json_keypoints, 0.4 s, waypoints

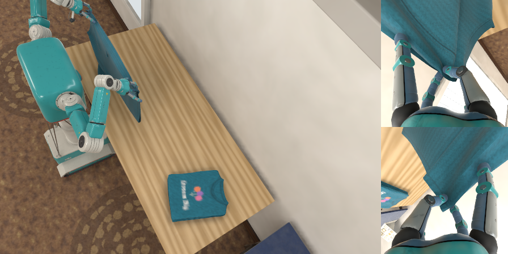R 356 -374 447, 70 1 -72, 72 0 70, 0, tips 0 -1 121, 79 0 121, 0 13 123, -75 0 122. L 350 245 445, 70 1 -71, -71 0 -70, 1, tips 0 5 122, 84 0 118, 0 -10 123, -75 0 121. Base. Camera 10 -1159 1691, 36 32 -88, 85 -50 16
{"right": {"points": [272.1, -375.5, 532.6, 348.5, -374.4, 439.5, 362.9, -374.3, 453.5], "thumb": [0.0, -0.6, 121.4], "index": [78.8, 0.0, 120.9], "middle": [0.0, 12.7, 122.7], "ring": [-75.2, 0.0, 122.0]}, "left": {"points": [266.0, 243.8, 530.4, 342.7, 244.6, 437.6, 358.0, 244.6, 452.6], "thumb": [0.0, 4.8, 121.9], "index": [83.8, 0.0, 118.4], "middle": [0.0, -10.1, 123.0], "ring": [-75.5, 0.0, 121.5]}, "base": [0.0, 0.0, 0.000]}

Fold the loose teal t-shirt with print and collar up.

{"right": {"points": [312.0, -375.7, 502.3, 389.6, -374.5, 410.2, 403.8, -374.5, 424.3], "thumb": [0.0, 22.7, 101.9], "index": [78.5, 0.0, 121.1], "middle": [0.0, -22.7, 92.9], "ring": [-74.9, 0.0, 122.2]}, "left": {"points": [304.7, 243.7, 501.1, 383.0, 244.6, 409.7, 397.0, 244.7, 423.9], "thumb": [0.0, -19.3, 102.6], "index": [84.7, 0.0, 118.1], "middle": [0.0, 25.5, 92.4], "ring": [-75.1, 0.0, 121.6]}, "base": [0.4, 0.0, 0.000]}
